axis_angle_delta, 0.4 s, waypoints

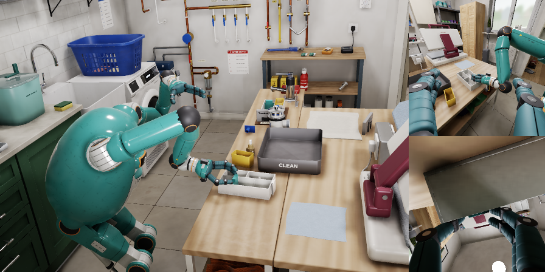R 540 -123 70, 93 -30 -22, 35 91 23, 43, tips 0 -31 145, 12 30 147, -12 29 146. L 374 183 311, 46 -87 -19, -88 -47 -3, 126, tips 0 75 145, 12 -74 147, -12 -74 147. Base. Camera 526 -1556 899, -5 91 -41, 100 2 -8

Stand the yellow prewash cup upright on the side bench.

right position: 0.2 0.2 0.2; gripper: 4.3; thumb: 0.0 0.0 0.0; index: 0.0 -0.1 0.0; middle: 0.0 0.0 0.0
base: 0.0 0.0 0.0
